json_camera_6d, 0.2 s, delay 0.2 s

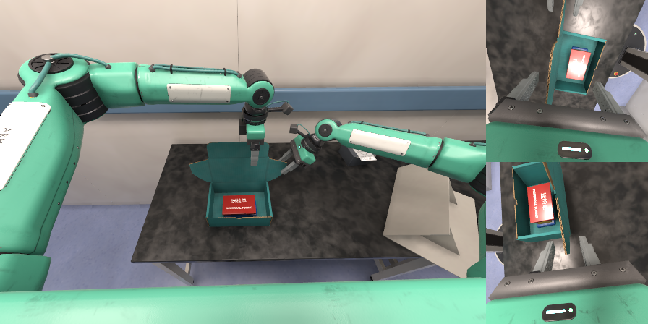R 156 15 704, -57 57 59, -4 -74 67, 45. L 33 -39 592, 0 66 75, 3 75 -66, 100. Base. Head -1 49. Camera 728, 0 -66 -75
{"right": {"position": [0.156, 0.015, 0.704], "rotation": [-0.817, -0.359, -0.451, -0.042, -0.742, 0.669], "gripper": 0.045}, "left": {"position": [0.033, -0.039, 0.592], "rotation": [1.000, -0.021, 0.020, 0.028, 0.750, -0.661], "gripper": 0.100}, "base": [0.000, 0.000, 0.000], "head": [-0.026, 0.851]}

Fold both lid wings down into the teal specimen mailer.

{"right": {"position": [0.156, 0.015, 0.704], "rotation": [-0.818, -0.358, -0.450, -0.042, -0.743, 0.668], "gripper": 0.045}, "left": {"position": [0.032, -0.035, 0.596], "rotation": [1.000, -0.022, 0.018, 0.029, 0.751, -0.659], "gripper": 0.100}, "base": [0.000, 0.000, 0.000], "head": [-0.026, 0.850]}
